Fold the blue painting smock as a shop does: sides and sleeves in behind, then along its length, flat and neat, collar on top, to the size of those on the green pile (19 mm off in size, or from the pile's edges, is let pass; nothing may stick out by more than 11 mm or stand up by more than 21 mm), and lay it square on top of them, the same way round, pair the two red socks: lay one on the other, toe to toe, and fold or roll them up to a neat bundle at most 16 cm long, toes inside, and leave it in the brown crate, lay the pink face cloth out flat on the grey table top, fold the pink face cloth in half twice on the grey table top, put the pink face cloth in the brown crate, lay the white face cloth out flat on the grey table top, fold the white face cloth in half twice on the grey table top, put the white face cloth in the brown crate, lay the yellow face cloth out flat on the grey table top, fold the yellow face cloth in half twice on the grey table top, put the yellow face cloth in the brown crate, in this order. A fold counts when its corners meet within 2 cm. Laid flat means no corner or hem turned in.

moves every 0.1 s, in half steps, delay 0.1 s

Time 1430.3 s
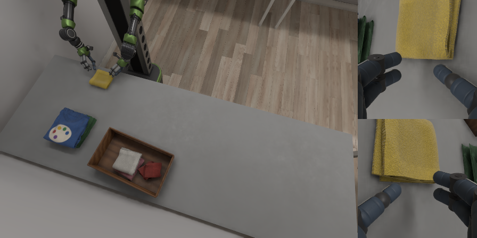C570 R344751435533556424481425437038t500472646i512527647m488527647e330665542 L387751423431556454519575563038t500529646i512473647m488473646e441665510

R499498506
hold
hold
hold
R501492496504500499500 L501492504
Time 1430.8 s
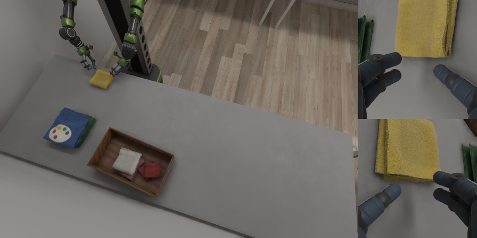C570 R344750436533556424481425437038t500472646i512527647m488527647e330665543 L387751423431556454519575563038t500529646i512473647m488473646e441665511

R503482492511500496500 L501484506
R504474490515500494500 L503480507
R506472491517500495500 L501478506502500500500
R506474489517500497500 L503478507
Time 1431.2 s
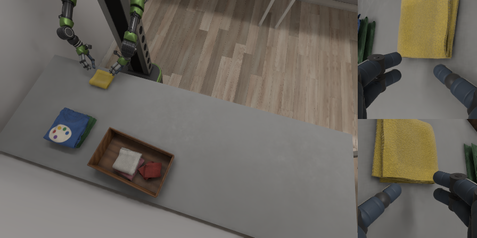C570 R344747435534560427480429432038t500472646i512527647m488527647e330665542 L388748424431556454519575563038t500529646i512473647m488473646e442664513

R506476489515500496500 L501480506
R503482492 L501486504
L500492502500500500500
hold
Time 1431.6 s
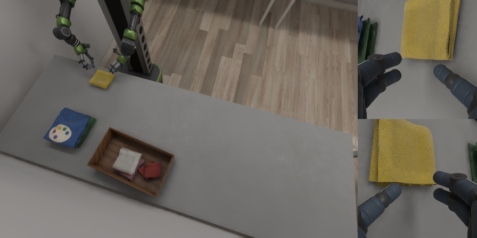C570 R345744434535565432478435427038t500472646i512527647m488527647e330666539 L388745425431557454519575564038t500529646i512473647m488473646e442663515

hold
R507500497510506502500t500496500i500504500m500504500 L501500508t500504500i500496500m500495500
R512502492517512505500t500489500i500511500m500511500 L501498518502500500500t500511500i500489500m500489500
R516502489523516510500 L500498524t500510500
R516502489523516510500 L500496524
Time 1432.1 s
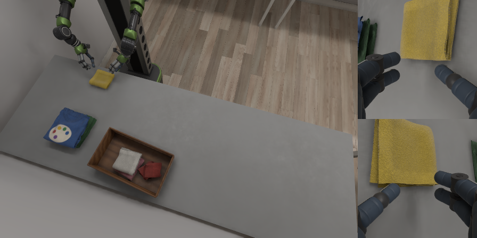C570 R346744433532568434477439425045t500468646i512530647m488530647e328666538 L388745426431557455519574564045t500532646i512470647m488470646e442663516

R516500489525518510500 L500498524
R517500487525518510500 L502498525502500498500
R517502487525518510500 L501498527
R517502487523516510500 L502496525
